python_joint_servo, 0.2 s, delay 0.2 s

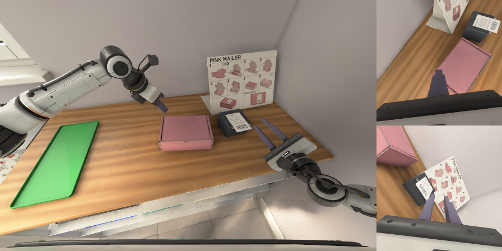R joints 65 83 -112 133 -49 -53 65, 487 -295 981, 98 15 -16, 22 -54 81, 30. L joints 74 37 -66 97 72 -79 15, 567 104 996, 34 -30 -89, -66 -75 0, 0. Torso joints 389. Base. Head 0 48. Camera 149 0 1357, 67 0 -74, 0 -100 0
right.servo_j([1.138, 1.449, -1.954, 2.318, -0.861, -0.923, 1.141])
right.gripper.move(0.030)
left.servo_j([1.298, 0.640, -1.158, 1.693, 1.259, -1.384, 0.259])
left.gripper.move(0.000)
torso.move(0.389)
base.move(0.000, 0.000, 0.000)
head.move(-0.001, 0.839)

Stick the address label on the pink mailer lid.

right.servo_j([1.063, 1.483, -2.001, 2.157, -1.377, -0.789, 1.197])
left.servo_j([1.299, 0.640, -1.158, 1.694, 1.258, -1.385, 0.260])
head.move(-0.002, 0.837)
